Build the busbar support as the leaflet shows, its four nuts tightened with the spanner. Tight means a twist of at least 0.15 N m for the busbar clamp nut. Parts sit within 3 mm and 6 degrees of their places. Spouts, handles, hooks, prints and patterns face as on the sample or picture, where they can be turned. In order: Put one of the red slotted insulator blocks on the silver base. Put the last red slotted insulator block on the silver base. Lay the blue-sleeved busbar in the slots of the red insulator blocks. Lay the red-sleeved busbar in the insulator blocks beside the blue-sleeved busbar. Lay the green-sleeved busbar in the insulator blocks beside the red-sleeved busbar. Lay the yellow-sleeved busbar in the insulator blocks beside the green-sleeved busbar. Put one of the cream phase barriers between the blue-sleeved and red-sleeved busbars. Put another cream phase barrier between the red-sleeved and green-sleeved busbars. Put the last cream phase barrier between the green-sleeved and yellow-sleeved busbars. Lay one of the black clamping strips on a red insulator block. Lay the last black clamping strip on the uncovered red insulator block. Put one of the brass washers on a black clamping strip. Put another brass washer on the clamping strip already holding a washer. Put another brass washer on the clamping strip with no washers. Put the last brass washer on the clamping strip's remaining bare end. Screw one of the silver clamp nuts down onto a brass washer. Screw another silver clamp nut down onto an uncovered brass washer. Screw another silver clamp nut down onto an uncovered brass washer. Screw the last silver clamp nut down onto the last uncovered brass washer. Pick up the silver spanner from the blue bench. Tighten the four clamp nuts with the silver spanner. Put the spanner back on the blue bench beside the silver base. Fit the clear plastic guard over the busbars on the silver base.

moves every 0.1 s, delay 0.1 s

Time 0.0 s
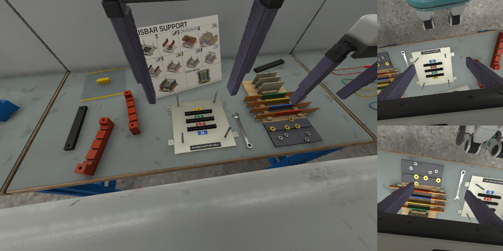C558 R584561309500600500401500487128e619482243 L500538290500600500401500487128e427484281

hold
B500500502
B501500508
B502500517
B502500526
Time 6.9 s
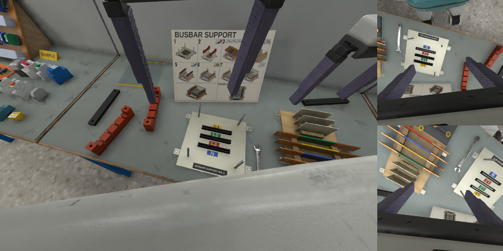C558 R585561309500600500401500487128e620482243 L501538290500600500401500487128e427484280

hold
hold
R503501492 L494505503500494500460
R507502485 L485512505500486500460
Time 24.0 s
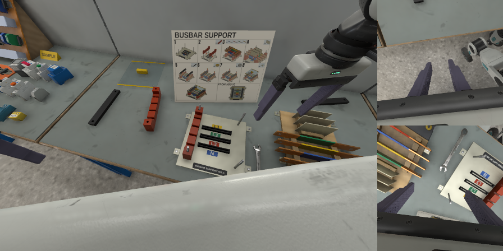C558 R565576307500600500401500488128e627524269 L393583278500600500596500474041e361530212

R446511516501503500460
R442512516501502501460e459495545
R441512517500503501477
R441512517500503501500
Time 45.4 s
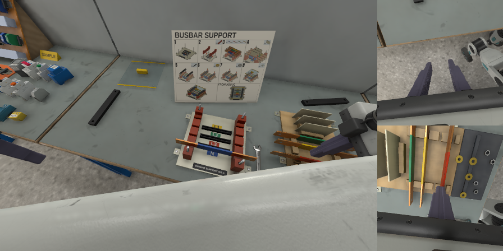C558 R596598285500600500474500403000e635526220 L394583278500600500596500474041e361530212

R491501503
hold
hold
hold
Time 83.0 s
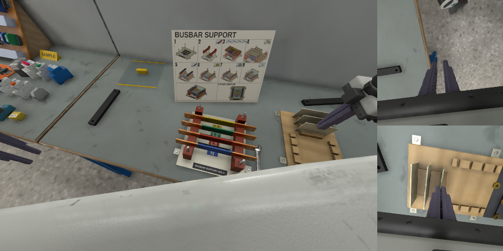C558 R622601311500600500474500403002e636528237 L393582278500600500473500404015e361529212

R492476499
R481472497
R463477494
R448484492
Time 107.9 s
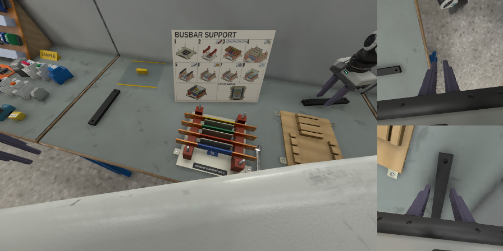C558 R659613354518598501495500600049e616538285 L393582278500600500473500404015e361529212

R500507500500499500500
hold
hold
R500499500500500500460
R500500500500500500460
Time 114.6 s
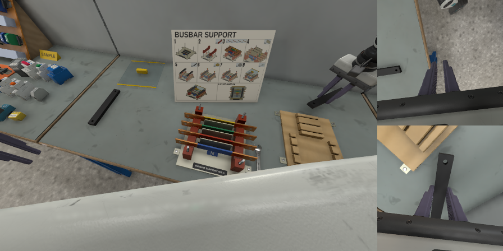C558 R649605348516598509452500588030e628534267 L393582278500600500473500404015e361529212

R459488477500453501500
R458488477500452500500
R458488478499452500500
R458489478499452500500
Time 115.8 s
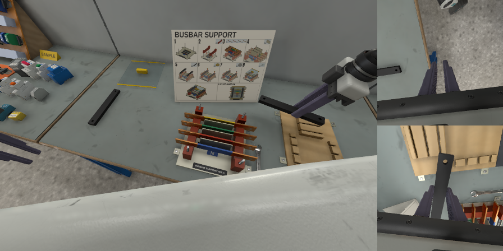C558 R593590319485599508457501410030e635528246 L393582278500600500473500404015e361529212

R457498483500453500500e494504526 Le500501500
R457499484500453500500
R458498485500453501500
R457500485499453501500
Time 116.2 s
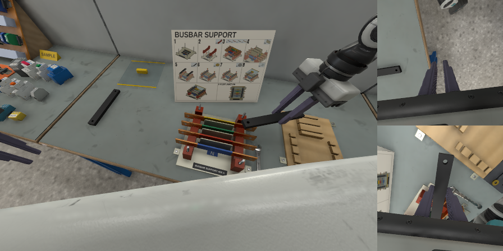C558 R574589312484599496528500404030e632530258 L393582278500600500473500404015e361530212

R458500487500453501500
R459499489500455500500e476504542
R463500491500460500500e474501539
R474504494500472501500
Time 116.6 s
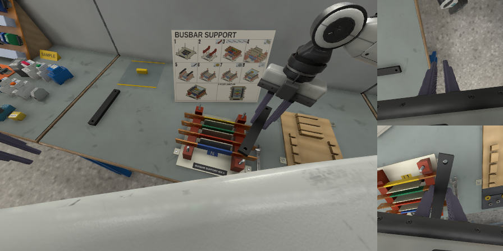C558 R557589307490599486580500440030e623533276 L393582278500600500473500404015e361530212

R486508497500485501500
R495505499500494501500
hold
R500499500
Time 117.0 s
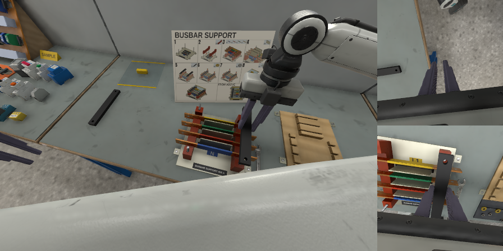C558 R547592305496599484597500474030e618534284 L393583278500600500473500404015e361530212

hold
R500500500499500500500
R500501500
R500502500
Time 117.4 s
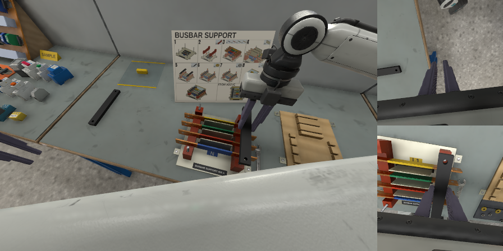C558 R547592305495598483597500474030e618534284 L393583278500600500473500404015e361530212

R500503501
R500503500
R500504500
R500505500
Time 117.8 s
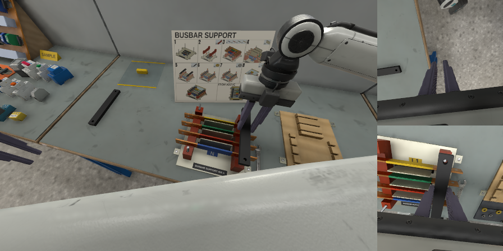C558 R547594305495598483597500474030e618535284 L393583278500600500473500404015e361530212

R500505500
R500505500
R500505500
R500505500
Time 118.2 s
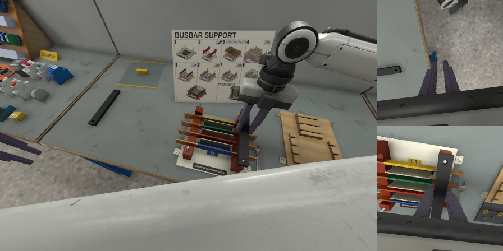C558 R547596305495598483597500474030e618536283 L393583278500600500473500404015e361530212

R500504500
R500504500
R500505500
R500505500
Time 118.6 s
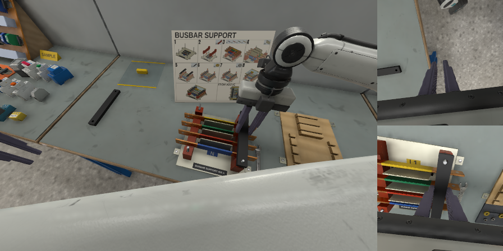C558 R547599305495598483597500474030e618537283 L393583278500600500473500404015e361530212

R500505500
R500504500
R500503500500500500511
hold
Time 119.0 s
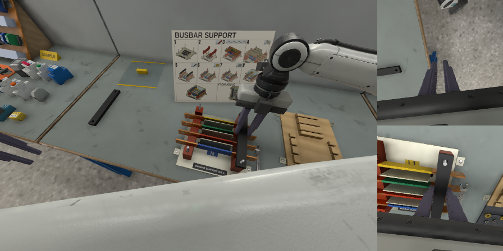C558 R547601305495598483596500474030e618538283 L393583278500600500473500404015e361530212

hold
hold
hold
hold
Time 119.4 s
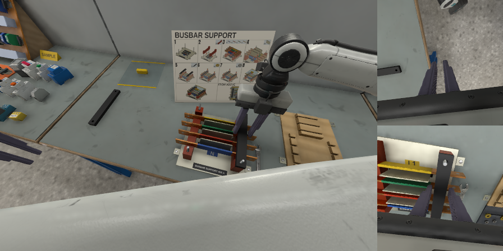C558 R547601305495598483596500474041e618538283 L393583278500600500473500404015e361530212

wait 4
R500500499
hold
hold
hold
R500494500 L501503507500496500533
R501486500 L502506517500490500500
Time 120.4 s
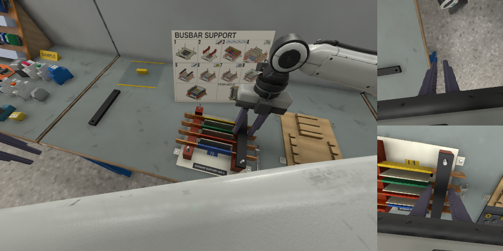C558 R547601305495598483596500474041e618538283 L393583278500600500473500404015e361530212

R505478500501500500500 L503510531500482500500e499481529
R512474499502500500500 L505514543500475500500e502475540
R529478499503500499500 L506518550500471500500
R545485499505500498500 L506518554501468500500
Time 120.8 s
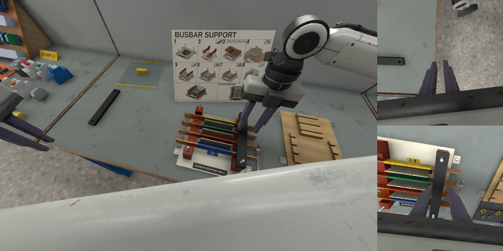C558 R550592304495599485596501474041e620534281 L395587291500600499499499400015e362521224

R553488498506500498500 L507519555501467500500
R554489498506500498500 L506518556502467500500
R550490498505500498500 L506519557502467500500
R544491498505500498500 L505519556501467500500e527498551
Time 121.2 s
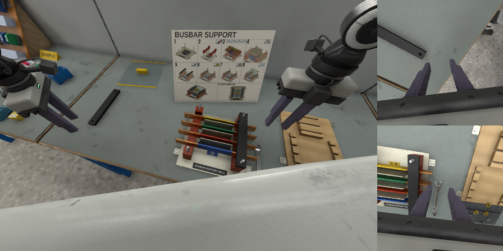C558 R572586304498600494596501474041e631530261 L398595315500600499547499412048e369513248

R532494499504500498500 L505519556501467500500
R520496499 L505518556502467501500
R509498500 L505518553502469501500
R503500500500500500500 L504516548501472501500
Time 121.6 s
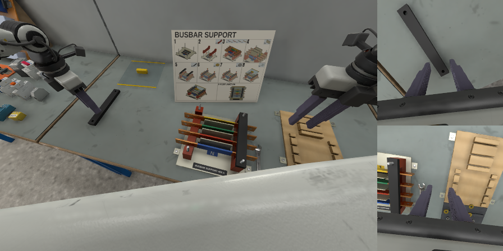C558 R586583303500600500596500474041e635528247 L401604340500600499584499445048e382516270

L503513535501480500500
L502510520502489500500
R499500500 L500504508502495500500
L499500503
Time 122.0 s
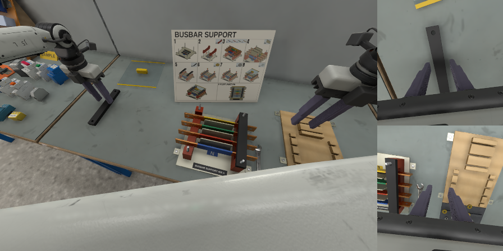C558 R587583303500600500596500474041e635528246 L403610355500600499596500474048e396523283

L499499501
hold
L499501500
L499505500
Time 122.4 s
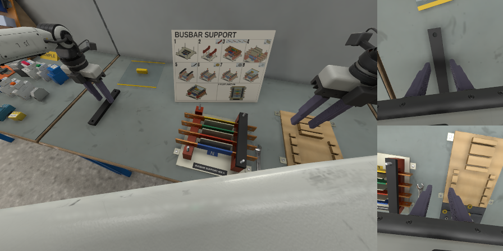C558 R587583303500600500596500474041e635528246 L403611355500600500597500475048e396523283

L499509500
L500511501
L500511501
L500507500
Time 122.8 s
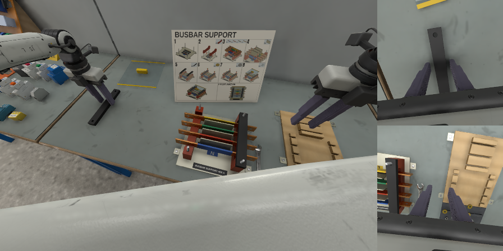C558 R587583303500600500596500474041e635528246 L403615356500600500597500475048e396525283

hold
hold
L500500500500500501460
L500500500500500500460
L500500500500500500460
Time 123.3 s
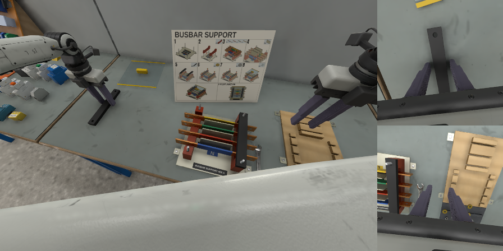C558 R587583303500600500596500474041e635528246 L403616356500600500597500475048e396526284

hold
L500500500500500500464
hold
hold
hold
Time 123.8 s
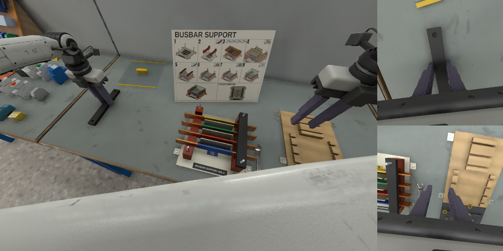C558 R587583303500600500596500474041e635528246 L403616355500600500597500475030e396526284

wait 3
L501493500
L503485499
L515480495
L530480489
L542483484e500478498
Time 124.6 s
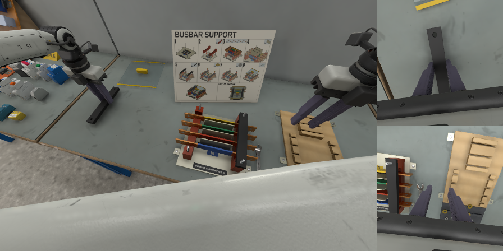C558 R587582303500600500596500474041e635528246 L406611354500600501597500475030e395523282

L550486481499500500500
L553488480
L553488480
L553488480
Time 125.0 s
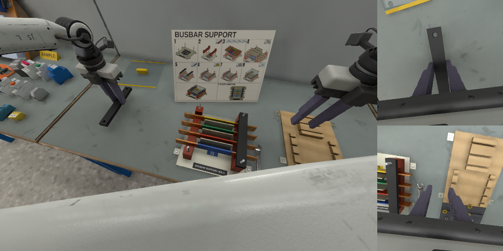C558 R587582303500600500596500474041e635528246 L424605348499600501597501475030e396514281

L553488480
L553488481e520486508
L553488481e524484508
L553489480
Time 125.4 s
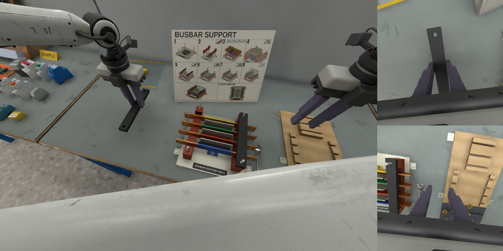C558 R587583303500600500596500474041e635528246 L450599338500600501597501475030e403508284

L553488480
L553488480
L553488480500501500500
L553489481
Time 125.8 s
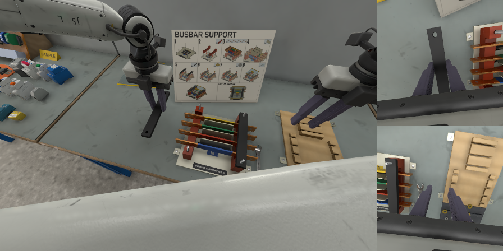C558 R587583303500600500596500474041e635528246 L471595329500600500597501475030e416502288

L552489481
L550491482
L544494484
L530501488
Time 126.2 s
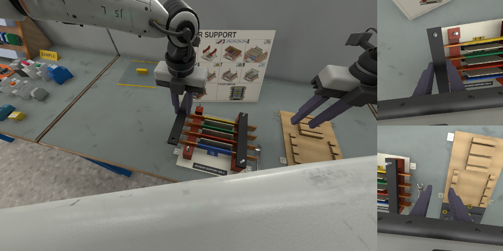C558 R587583303500600500596500474041e635528246 L497590320499600500597501474030e432500290

L516507494
L505506498
hold
L500499500
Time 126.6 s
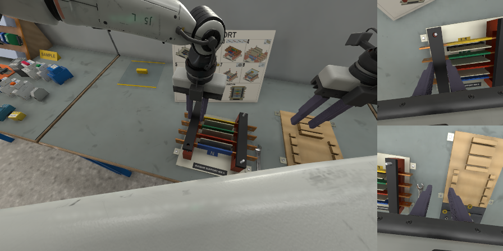C558 R587583303500600500596500474041e635528246 L505592316499600500597501474030e439501291

hold
hold
L500500500499501500500
L500501500
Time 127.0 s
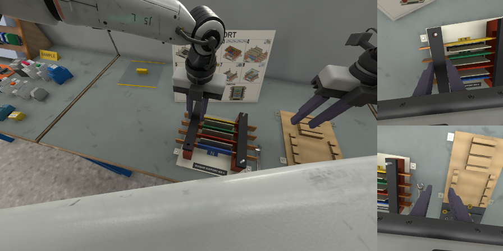C558 R587583303500600500596500474041e635528246 L505592316500600500597501474030e439501291

L501503500
L500504500
L500505500
L500505500
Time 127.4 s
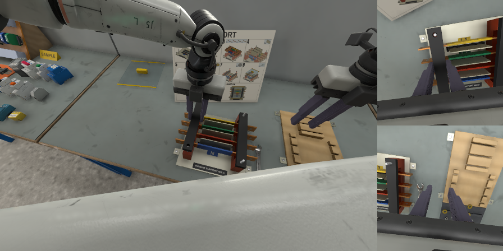C558 R587583303500600500596500474041e635528246 L506594316500600500596500473030e439502291

L500505500
L500504500
L500504500
L500505500
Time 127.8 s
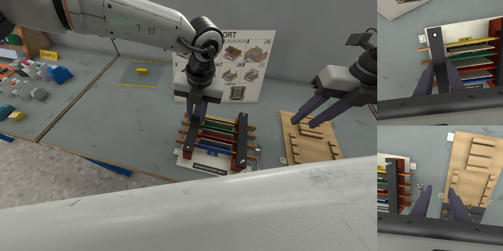C558 R587583303500600500596500474041e635528246 L506596316500600500596500473030e439503292

L500505500
L500505500
L500505500
L500505500
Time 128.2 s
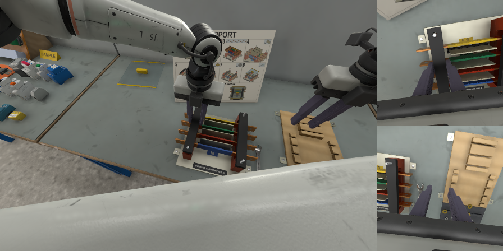C558 R587583303500600500596500474041e635528246 L506599316500600500596500473030e440504292

L500505500
L500504500
L500503500500500500511
hold
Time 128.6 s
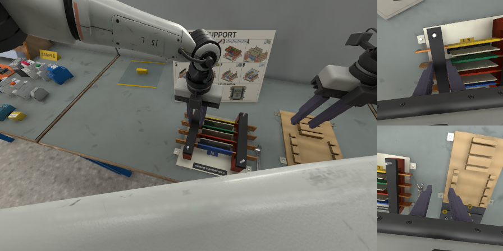C558 R587583303500600500596500474041e635528246 L506601316500600500596500473030e440506293

hold
hold
hold
hold
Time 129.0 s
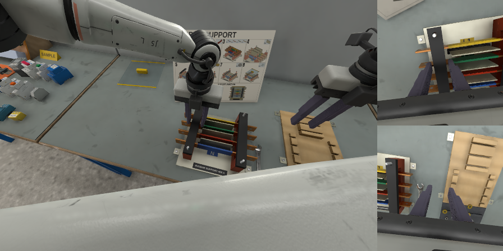C558 R587583303500600500596500474041e635528246 L506601316500600500596500473041e440506293

hold
hold
R504503495500500500491 L500493499e500492497
R510508489500501500500 L498484499
R518515479500503500500 L490477496
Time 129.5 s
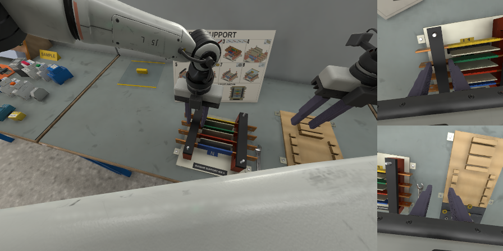C558 R588583302500600500596500474041e635527245 L506600316500600500596500473041e440504292

R525521470500505500500e502495451 L479475493
R529525464500505500500e498493441 L462482487
R531526462501505500500e492492438 L448491482500500500500
R532527461500505499500e488491441 L442495480
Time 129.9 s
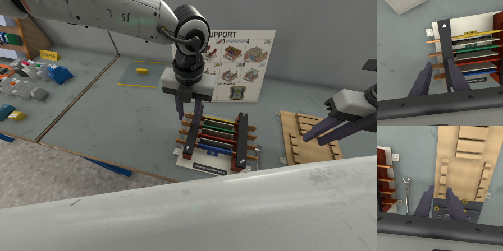C558 R598592290499600500595500468032e635525225 L496590313500600500596500473041e430497289

R531527462500506499500 L442495479
R530526464500505500500 L441496479
R527524469500504500500 L441496479
R517520480500503499500e490498482 L441496480
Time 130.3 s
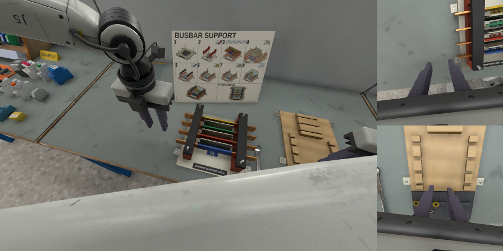C558 R611605273499600500592501460032e628521201 L470589304500600501596500473041e405493278

R507516491 L441496480
R502508498 L441496480e453509452
R501502500 L441496480e455516448
L441496479e457531446
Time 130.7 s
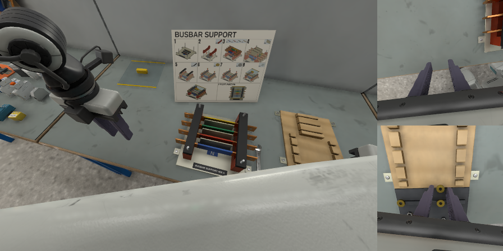C558 R616611267500600501591500458032e626520196 L444586295501600501596499473041e382496259

L441496480e461541443
L440496480e470543441
L440496480
L442495481
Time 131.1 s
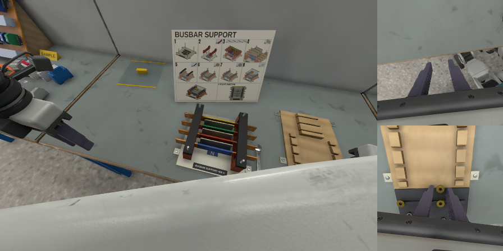C558 R616611267500600500591500458032e626520196 L418584287501600501596499473041e364513233

L447496482
L461498486
L475499491
L487499497
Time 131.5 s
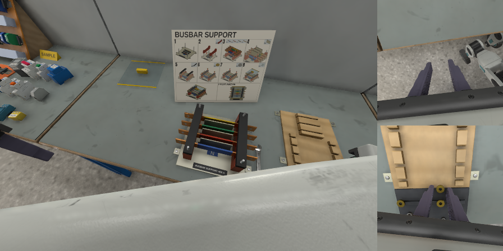C558 R616611267500600500591500458032e626520196 L397583279501600501596499473041e361528214

L495499499
hold
hold
hold
